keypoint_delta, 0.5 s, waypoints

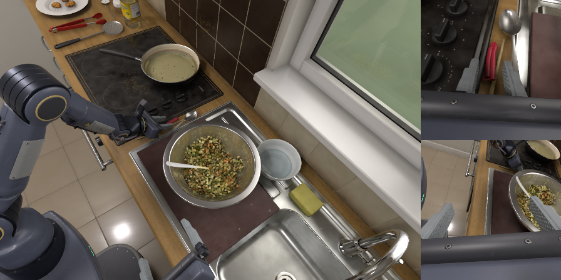R -56 561 94, -42 47 78, 71 -37 60, 110. L -119 783 582, 61 58 55, 67 0 -74, 34. Camera 798, 6 84 54, 100 -7 0

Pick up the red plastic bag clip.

R499500500501499499500499499 L500500500495500506506500494
